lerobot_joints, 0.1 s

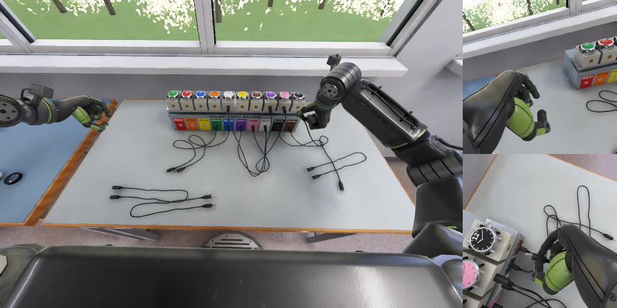R joints 63 48 -55 102 56 -100 143, 545 -255 144, 37 47 -80, 2 -87 -50, 1, tips 18 34 106, 19 57 107, 6 45 62, -10 43 56, -22 42 51. L joints 58 94 -60 106 95 -39 29, 467 419 190, 15 -40 -90, -98 -18 -8, 12, tips 17 -27 106, 17 -66 108, 6 -43 74, -10 -40 66, -22 -39 59. Torso joints 450. Base. Head 1 56. Camera 94 3 558, 56 1 -83, 2 -100 0
{"right_j1.pos": 63.1, "right_j2.pos": 47.8, "right_j3.pos": -54.9, "right_j4.pos": 101.8, "right_j5.pos": 55.6, "right_j6.pos": -100.1, "right_j7.pos": 143.0, "right_grip.pos": 1, "right_thumb_x.pos": 18.0, "right_thumb_y.pos": 34.3, "right_thumb_z.pos": 106.1, "right_index_x.pos": 18.5, "right_index_y.pos": 56.6, "right_index_z.pos": 107.4, "right_middle_x.pos": 6.5, "right_middle_y.pos": 44.7, "right_middle_z.pos": 62.4, "right_ring_x.pos": -10.2, "right_ring_y.pos": 43.1, "right_ring_z.pos": 56.0, "right_little_x.pos": -21.9, "right_little_y.pos": 41.8, "right_little_z.pos": 51.2, "left_j1.pos": 57.5, "left_j2.pos": 94.0, "left_j3.pos": -60.4, "left_j4.pos": 106.5, "left_j5.pos": 95.4, "left_j6.pos": -38.8, "left_j7.pos": 28.9, "left_grip.pos": 13, "left_thumb_x.pos": 16.9, "left_thumb_y.pos": -27.3, "left_thumb_z.pos": 106.4, "left_index_x.pos": 17.3, "left_index_y.pos": -66.5, "left_index_z.pos": 108.0, "left_middle_x.pos": 6.4, "left_middle_y.pos": -43.1, "left_middle_z.pos": 73.8, "left_ring_x.pos": -9.7, "left_ring_y.pos": -40.3, "left_ring_z.pos": 65.7, "left_little_x.pos": -21.5, "left_little_y.pos": -39.0, "left_little_z.pos": 59.3, "t1.pos": 450.4, "forward.pos": 0.0, "left.pos": 0.0, "turn_left.pos": 0.0, "pan.pos": 1.2, "tilt.pos": 55.6}

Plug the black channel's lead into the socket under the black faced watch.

{"right_j1.pos": 64.5, "right_j2.pos": 47.5, "right_j3.pos": -56.7, "right_j4.pos": 100.5, "right_j5.pos": 56.1, "right_j6.pos": -99.2, "right_j7.pos": 143.6, "right_grip.pos": 0, "right_thumb_x.pos": 18.8, "right_thumb_y.pos": 40.9, "right_thumb_z.pos": 102.6, "right_index_x.pos": 19.7, "right_index_y.pos": 49.8, "right_index_z.pos": 104.1, "right_middle_x.pos": 6.5, "right_middle_y.pos": 44.5, "right_middle_z.pos": 62.6, "right_ring_x.pos": -10.4, "right_ring_y.pos": 43.4, "right_ring_z.pos": 55.8, "right_little_x.pos": -21.3, "right_little_y.pos": 41.1, "right_little_z.pos": 51.9, "left_j1.pos": 57.6, "left_j2.pos": 94.0, "left_j3.pos": -60.3, "left_j4.pos": 106.5, "left_j5.pos": 95.5, "left_j6.pos": -38.9, "left_j7.pos": 28.9, "left_grip.pos": 13, "left_thumb_x.pos": 16.2, "left_thumb_y.pos": -27.5, "left_thumb_z.pos": 106.4, "left_index_x.pos": 17.2, "left_index_y.pos": -65.9, "left_index_z.pos": 108.0, "left_middle_x.pos": 6.3, "left_middle_y.pos": -43.4, "left_middle_z.pos": 73.3, "left_ring_x.pos": -9.8, "left_ring_y.pos": -40.2, "left_ring_z.pos": 65.8, "left_little_x.pos": -21.3, "left_little_y.pos": -39.0, "left_little_z.pos": 59.3, "t1.pos": 449.5, "forward.pos": 0.1, "left.pos": 0.0, "turn_left.pos": 0.0, "pan.pos": 1.2, "tilt.pos": 55.5}
